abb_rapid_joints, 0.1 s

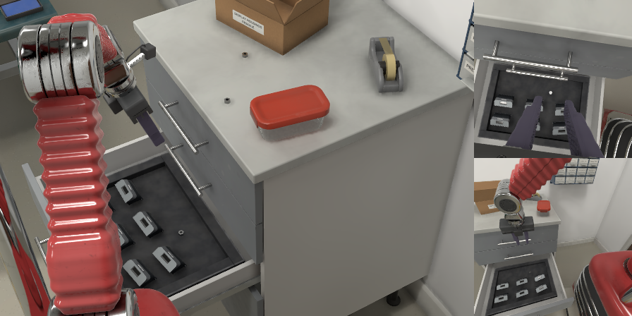R joints -74 28 102 -24 44 83, 258 548 388, 30 5 -95, 12 -99 -1, 36. Camera 25 -637 1506, 24 66 -71, 93 -37 -3
MoveAbsJ [-73.8,28.3,102.0,-23.5,44.2,83.1], vmax, fine, tool0;
g_MoveTo 36.4;

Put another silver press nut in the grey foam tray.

MoveAbsJ [-72.1,24.3,99.6,-21.2,48.9,74.6], vmax, fine, tool0;
